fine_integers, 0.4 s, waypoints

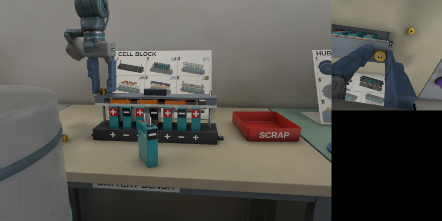R 490 -155 950, -1 0 -100, 39 92 0, 37. Base. Camera -311 -275 1079, 96 -11 -25, -12 -99 -1
48960,-15466,95018,-6263,-30693,-38,3684,0,0,0

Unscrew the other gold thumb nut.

49870,-16583,95111,-19573,-24465,-91,3684,7,-13,0
